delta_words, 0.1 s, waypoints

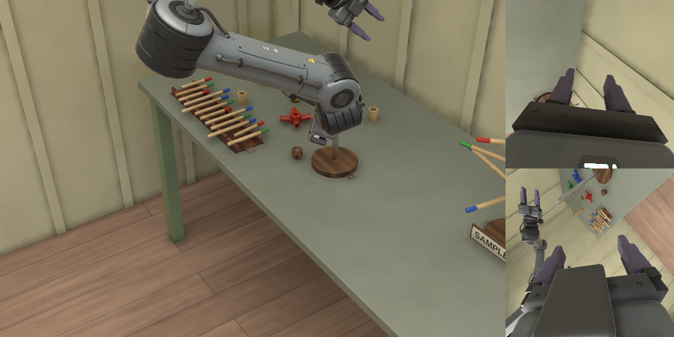R 119 760 1213, -6 54 84, -31 79 -53, 94. L 293 805 1713, 71 69 12, 60 -68 42, 52. Base. Camera 1156, -2 59 80, 100 3 0

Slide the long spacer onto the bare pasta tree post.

R left 1 up 5 away 5 tipaway 7 cw 2 tipleft 1 L left 28 down 23 away 45 tipaway 6 cw 17 tipright 1 B500500500
